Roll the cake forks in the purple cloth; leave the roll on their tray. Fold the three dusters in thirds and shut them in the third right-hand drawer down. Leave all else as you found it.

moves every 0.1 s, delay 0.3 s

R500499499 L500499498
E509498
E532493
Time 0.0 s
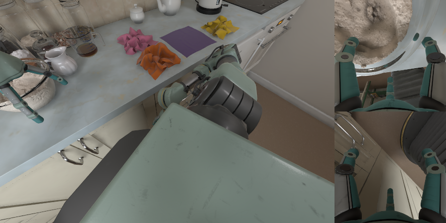C558 R506650323500600500446500416142t500418647i571541647m429541647e563573358 L404571306500600500554500584142t500582647i571459647m429459647e400513235 E443558

E565485
E600477
E628470
E643467
E644467
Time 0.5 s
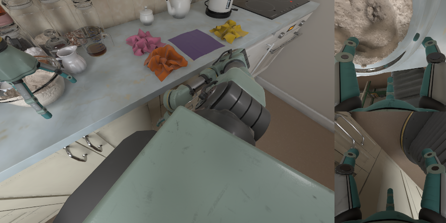C556 R524651320500600500431500428142t500418647i571541647m429541647e587574343 L421572323500600500569500572142t500582647i571459647m429459647e403514255 E454556

E630470
E603477
E566485
hold
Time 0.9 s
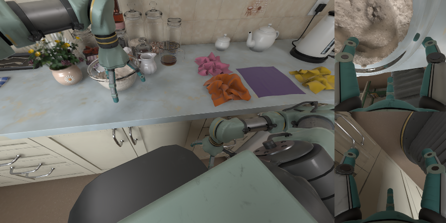C548 R569654292500600500403500477142t500418647i571541647m429541647e635577277 L485575351500600500597500523142t500582647i571459647m429459647e432517303 E487548

hold
hold
hold
hold
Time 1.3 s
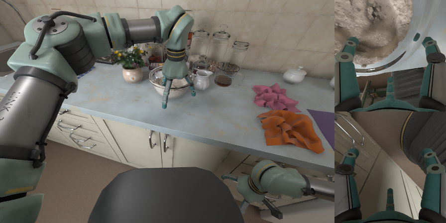C545 R582655275500600500400500499142t500418647i571541647m429541647e643578245 L513576351500600500600500501142t500582647i571459647m429459647e451518316 E500545

hold
E501500
E514499
E541498
E577496
E611494
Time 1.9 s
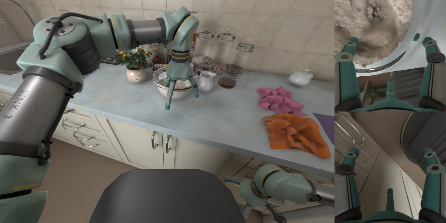C545 R583655273500600500400500502142t500418647i571541647m429541647e643578242 L516576351500600500600500498142t500582647i571459647m429459647e454518318 E501545

E634493
E643492
L499498499 E637492
E616494
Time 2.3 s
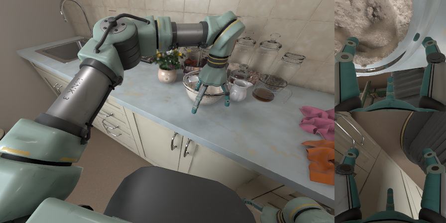C544 R594656242500600500407500536142t500418647i571541647m429541647e640579192 L558576338500600500593500463142t500582647i571459647m429459647e488519329 E522544

E582496
hold
L498499500
hold
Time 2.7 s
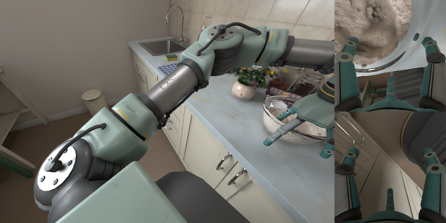C542 R589657193500600500439500579142t500418647i571541647m429541647e603579126 L608577294500600500561500421142t500582647i571459647m429459647e543520322 E553542

hold
hold
hold
hold
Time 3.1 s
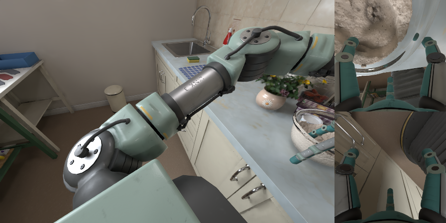C542 R588657189500600500442500582142t500418647i571541647m429541647e598579122 L611577289500600500558500418142t500582647i571459647m429459647e547520320 E555542

E508495
E532482
E565464
E594448
E606441
E596447
E566464
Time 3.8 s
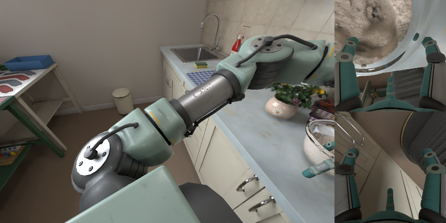C537 R582659176500600500454500589142t500418647i571541647m429541647e583581109 L619579272500600500546500411142t500582647i571459647m429459647e560522312 E563538

hold
hold
hold
hold
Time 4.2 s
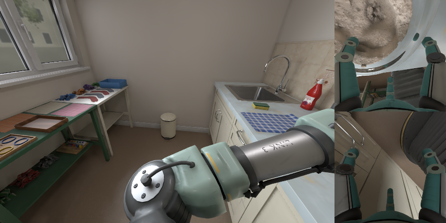C526 R559664150500600500489500599142t500418647i571541647m429541647e536587086 L628584226500600500510500401142t500582647i571459647m429459647e588527284 E584526

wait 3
E492500
E477500
E456501
E432501
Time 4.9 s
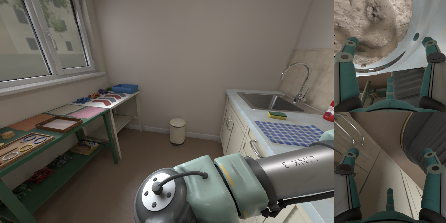C525 R557664148500600500492500600142t500418647i571541647m429541647e532587085 L628585222500600500508500400142t500582647i571459647m429459647e589527281 E586525

E408502
E385502
E365502
E347502
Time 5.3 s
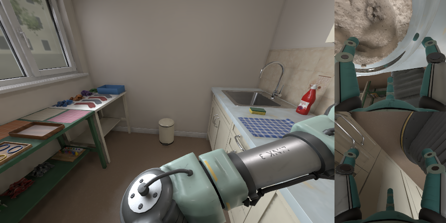C525 R569664159500600500475500597142t500418647i571541647m429541647e556587092 L626585244500600500525500403142t500582647i571459647m429459647e578527296 E576525

E331503
E319503
E310504
E305503
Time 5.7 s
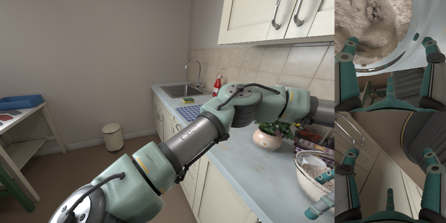C525 R593664202500600500428500569142t500418647i571541647m429541647e616587139 L597584305500600500572500431142t500582647i571459647m429459647e529527323 E544526

E304503
E306503
E312503
E321503
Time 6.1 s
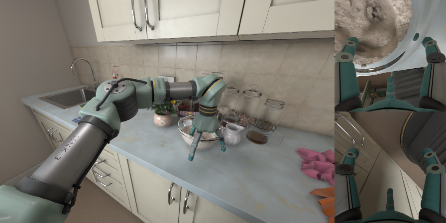C526 R577664279500600500401500489142t500418647i571541647m429541647e640586256 L500584347500600500599500511142t500582647i571459647m429459647e443526307 E494527

E333503
E348503
E367503
E388502
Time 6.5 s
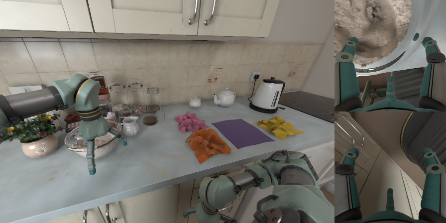C527 R527663312500600500429500430142t500418647i571541647m429541647e591586333 L424584319500600500571500570142t500582647i571459647m429459647e404526251 E456527

E411502
E436501
E461501
hold
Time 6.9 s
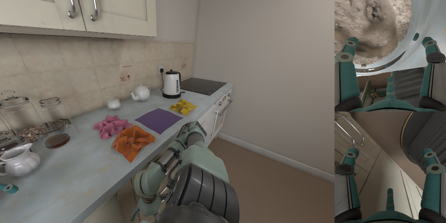C528 R477663311500600500476500403142t500418647i571541647m429541647e520586363 L386583263500600500524500597142t500582647i571459647m429459647e404526195 E424528

hold
hold
hold
hold
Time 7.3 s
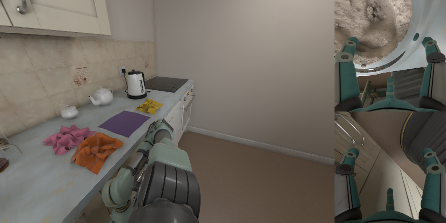C528 R462663305500600500493500400142t500418647i571541647m429541647e495586364 L381583242500600500507500600142t500582647i571459647m429459647e410526178 E414528

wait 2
L501498499
L501496499
Re500498499 L501493499e500496502
Re500496498 L501490499e500493502
R501499499e500495497 L501488499e499489502
Re500494497 L501486499e499488502
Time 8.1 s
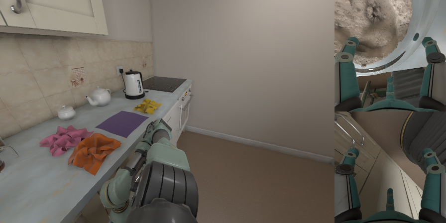C528 R461663305500600500494500400142t500418647i571541647m429541647e495586363 L381583242500600500507500600142t500582647i571459647m429459647e411525178 E414528

Re501494497 L501484498e500486502
Re501492496 L501481499e500484502
Re501492496 L502480499e500482502
Re501490495 L502477499e500479502
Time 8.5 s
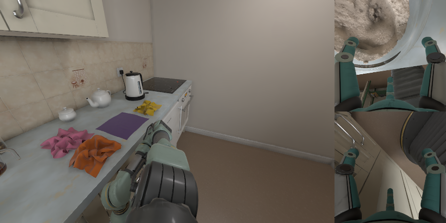C528 R461667305500600500494500400142t500418647i571541647m429541647e495588363 L380583242500600500507500600142t500582647i571459647m429459647e410525178 E414528

Re501490494 L502476499e500478502
Re501489494 L501474498e500476502
Re501489493 L501473498e500476502
Re501489493 L501473498e500475502
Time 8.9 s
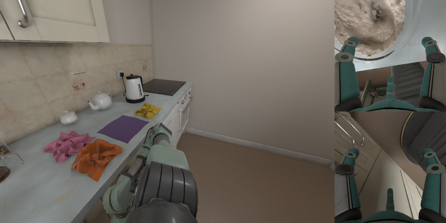C528 R462674305500600500494500400142t500418647i571541647m429541647e496591361 L381583242500600500507500600142t500582647i571459647m429459647e411525178 E414528

Re501489493 L501471499e500475503
Re500489493 L501471499e500474503
Re500489493 L501470499e500474503
Re500489492 L501471499e500474503
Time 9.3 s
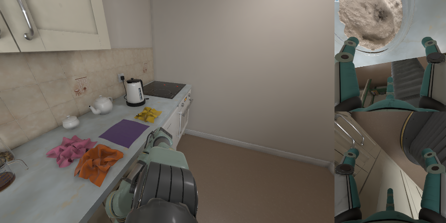C528 R462684305500600500493500400142t500418647i571541647m429541647e497597359 L381583242500600500507500600142t500582647i571459647m429459647e411525178 E414528

Re500488492 L501471499e500474503
Re500488491 L502472499e500474502
Re500488491 L502473499e500475502
Re500488491 L502474498e499476502
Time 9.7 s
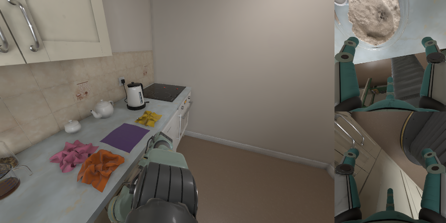C528 R462693305500600500494500400142t500418647i571541647m429541647e497602356 L380582242500600500507500600142t500582647i571459647m429459647e411525178 E414528

Re500488491 L501476498e499477502
Re499488490 L501477498e499478502
Re499489491 L501479499e499480502
Re499491492 L501481499e499483502
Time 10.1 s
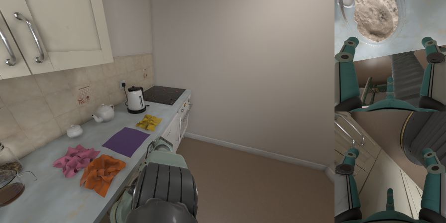C528 R462701305500600500494500400142t500418647i571541647m429541647e497606353 L381582242500600500507500600142t500582647i571459647m429459647e411524178 E414528

Re499493493 L501484499e499486502
R500498499 L502487499e500489502
L502489499e500491502
L502491498
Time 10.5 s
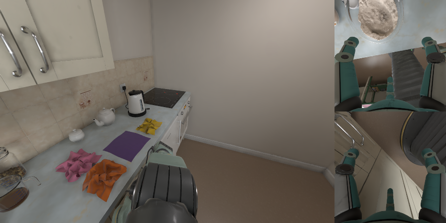C528 R462710305500600500494500400142t500418647i571541647m429541647e497611350 L381583242500600500507500600142t500582647i571459647m429459647e410525178 E414528

L501493498
hold
hold
hold
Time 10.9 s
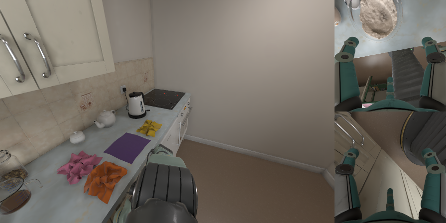C528 R462713305500600500494500400142t500418647i571541647m429541647e497613349 L381584242500600500507500600142t500582647i571459647m429459647e411526177 E414528

hold
Re493496501
Re486492503
Re480490504
Re478489505
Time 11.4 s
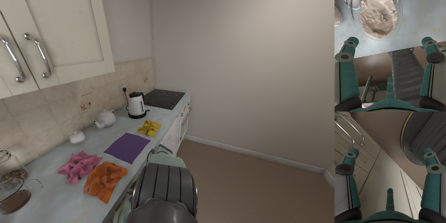C528 R462713305500600500494500400142t500418647i571541647m429541647e497613349 L381583242500600500507500600142t500582647i571459647m429459647e411526177 E414528

Re478490504
Re478490503
Re478490502
Re478490502
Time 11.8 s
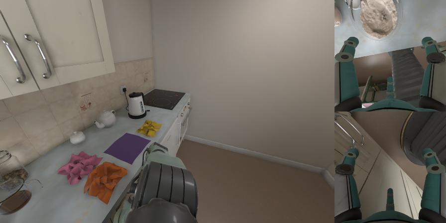C528 R462713305500600500494500400142t500418647i571541647m429541647e490609351 L381583242500600500507500600142t500582647i571459647m429459647e411526177 E414528

R503496502t500506500i495497500m505497500e481489503 L502499498t500494500i495503500m505503500
R507490508t500512500i490494500m510494500e492486507 L503501495500497500500t500488500i489506500m511506500
R513482516t500511500i490494500m510494500 L505502492500494500500t500489500i490506500m510506500
R522473526t500509499i491495499m509495499 L507505487500491500500t500491500i491505500m509505500
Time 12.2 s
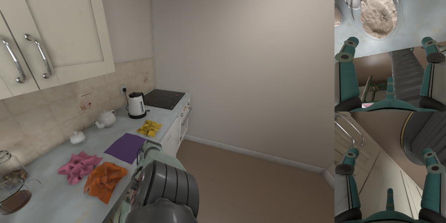C528 R462713305500600500494500400142t500420647i569540647m431540647e483606351 L381583242500600500507500600142t500580647i570460647m430460647e411526177 E414528

R528466534t500506500i491495500m509495500 L509506484500488500500t500494500i490506500m510506500
R531462538t500505500i490495500m510495500 L510508482500487500500t500495500i490506500m510506500
R530460539t500506500i490494500m510494500 L510508482500486500500t500495500i491505500m509505500
R526457536t500507500i490494500m510494500 L509508482500486500500t500493500i490506500m510506500
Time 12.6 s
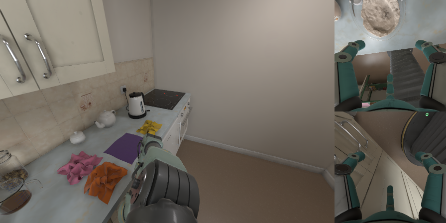C528 R468706313500600500493500400115t500433647i556533647m444533647e488597358 L382585238500600500497500600116t500567647i557467647m443467647e410527173 E414528

R521452534t500508500i490494500m510494500 L509508482500486500500t500492500i490506500m510506500
R517448531t500508500i490494500m510494500 L509508482500486500500t500492500i490506500m510506500
R514446530t500508500i490494500m510494500 L509509482500487500500t500492500i490506500m510506500
R514445529t500508500i490494500m510494500 L509508482500487500500t500491500i490506500m510506500
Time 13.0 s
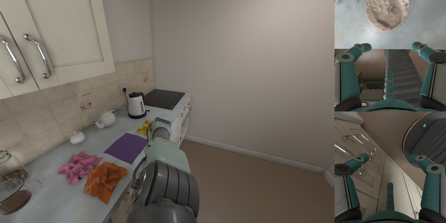C528 R477689328500600500494500400088t500443647i543525647m457525647e499578366 L385589232500600500478500598089t500558647i543475647m457475647e409529166 E414528

R513445529t500508500i489494500m511494500 L509508482500487500500t500491500i489506500m511506500
R514445528t500511500i490495500m510495500 L510508482500486500500t500489500i490505500m510505500
R511445527500499501500t500512500i495497500m505497500 L510508482500486500500t500488500i495503500m505503500
R506447525500496501500t500512500i497498500m503498500e530447489 L509508482500486500500t500488500i497502500m503502500
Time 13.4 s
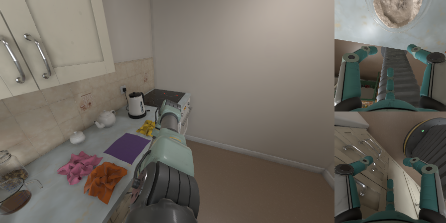C528 R481673337500600500494500400066t500452647i533519647m467519647e510557368 L388592227500600500465500594066t500548647i533481647m467481647e409531159 E414528

R498450521500491500500t500506499i498498499m502498499 L509508482500487500500t500497499i497502499m503502499
R488454516500485500500t500510497i485491494m515491494 L509508482500487500500t500490497i485509494m515509494
R480457512500481500500t500505500i499500500m501500500 L509508482500487500500t500495500i499500500m501500500
R476458510500478500500t500510498i489494496m511494496 L508509482500486500500t500489498i489506496m511506496
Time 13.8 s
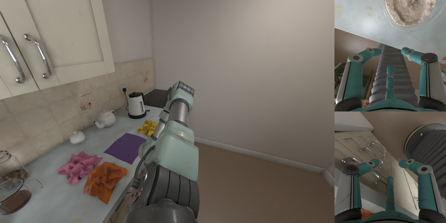C528 R483652347499600500500500400047t500465646i526515646m474515646e520538365 L391595220500600500448500586047t500536647i526485646m474485646e409534153 E414528

R474459509500477500500t500500502i507504503m493504503e500482494 L509509482500486500500t500500501i507496502m493496502
R472461506500477500500t500498501i506503502m494503502e499488496 L509508482500486500500i506497502m494497502
R468464499500478500500e495497500 L510508482500487500500
R462470487500478500500 L509508482500487500500
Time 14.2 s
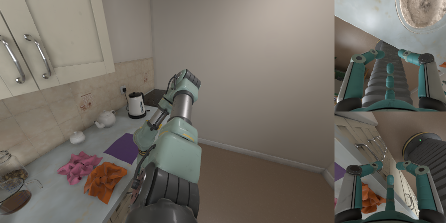C528 R476640351500600500522500402030t500474645i518511644m482511644e522528362 L393599215500600500436500577030t500527645i518489644m482489644e410537147 E414528

R456476477500477500500 L509508482500486500500
R451480470500477500500 L509508483500486500500
R450481469500477500500 L509508483500486500500
R451481469500478501500e466558515 L509508483500487500500
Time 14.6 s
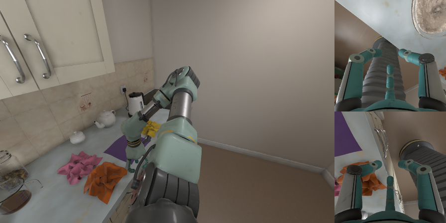C528 R460628347500600500550500414044t500470647i526515647m474515647e518529363 L396602209500600500423500564044t500530646i526485647m474485647e410540141 E414528

R453481469500479501500 L509508482500487500500
R457483466500480501500 L509508483500487500500
R461485463500480500500e444592497 L509508483500487500500
R465488456501479500500e436576489 L509508483500487500500
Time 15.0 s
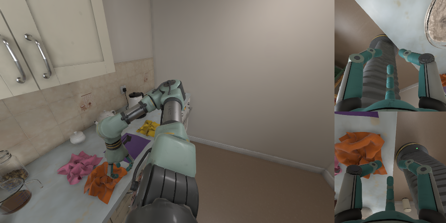C528 R445623337500600499569500428044t500470647i526515647m474515647e507547368 L399605204500600500415500552044t500530646i526485647m474485647e413543135 E414528

R468489449501478501500 L509508482500487500500
R471491444501478501500 L509508482500487500500
R473492442501479501500 L509508481500486500500
R474493443501480500500e432509473 L510508482500486500500
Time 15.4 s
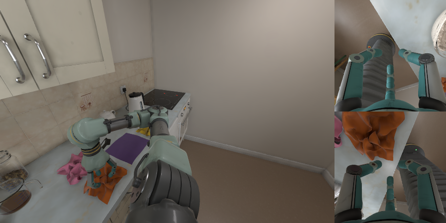C528 R431618320500600499586500450044t500470647i526515647m474515647e487573365 L402608197500600500407500536044t500530646i526485647m474485647e415546129 E414528

R475493443500480500500e435499471 L510508482500486500500
R475493444500480500500e437494467 L510508483500487500500
R475493445500480500500e441493465 L509508483500487500500
R479493452500483500500e451493468 L508507485500489500500
